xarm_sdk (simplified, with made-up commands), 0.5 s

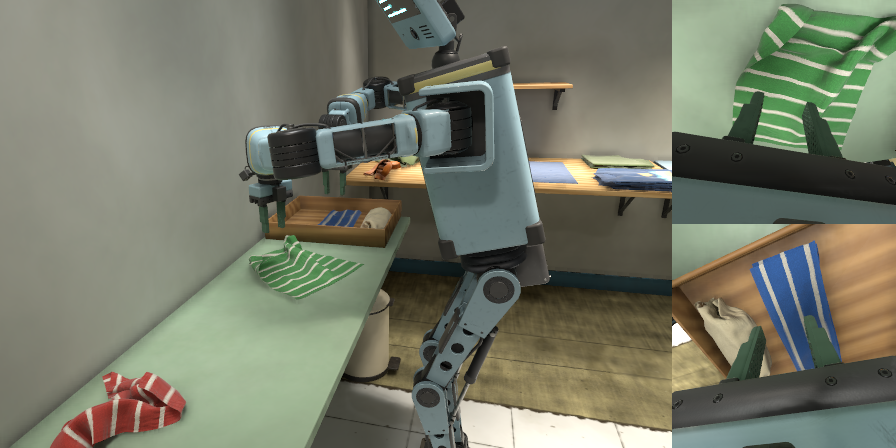R 401 -133 151, 0 0 -100, 99 -13 0, 44. L 482 183 133, 0 1 -100, -46 -89 -1, 44. Base. Camera -32 1307 548, 27 -91 -32, -96 -28 -3
right.set_servo_cartesian([401.4, -133.5, 150.8, -179.9, -0.3, 82.5])
right.set_gripper_position(341)
left.set_servo_cartesian([481.8, 183.3, 132.8, -179.6, 0.1, -27.1])
left.set_gripper_position(341)
base.move(0.0, 0.0, 0.0)

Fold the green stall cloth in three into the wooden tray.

right.set_servo_cartesian([388.7, -82.6, 141.4, -179.9, -0.2, 80.6])
left.set_servo_cartesian([473.5, 216.3, 126.1, -179.8, 0.4, -48.3])
base.move(0.0, 0.1, 0.0)
